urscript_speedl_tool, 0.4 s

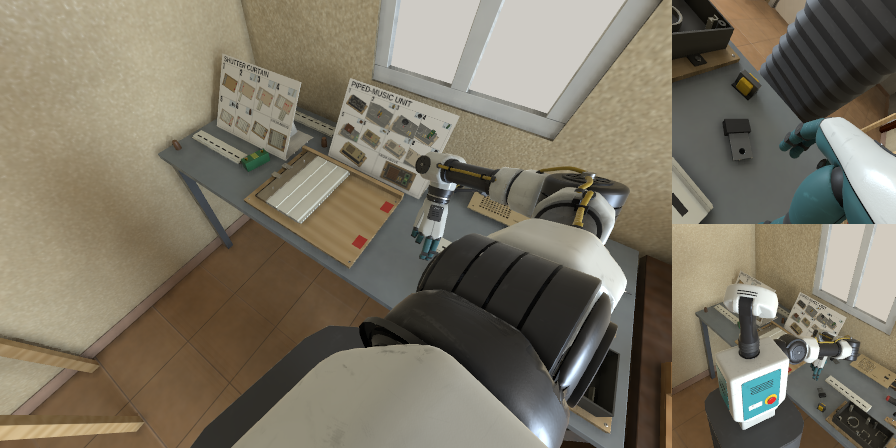R 266 676 417, 0 100 0, -33 0 -95, 78, tips 15 0 124, 23 93 126, 6 93 126, -10 40 66, -21 39 59. Base. Head -42 54. Camera 1542, 0 81 58, 100 0 0

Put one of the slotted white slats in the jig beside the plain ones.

speedl(in_tool([0.001, -0.001, 0.001, 0.00, 0.00, 0.00]), a=5)
rq_move(48)
set_thumb([0.000, 0.000, 0.000])
set_index([0.000, 0.000, 0.000])
set_middle([0.000, 0.000, 0.000])
set_ring([0.000, 0.000, 0.000])
set_little([0.000, 0.000, 0.000])
set_base([0.042, -0.129, -0.542])
set_head([0.00, 0.00])
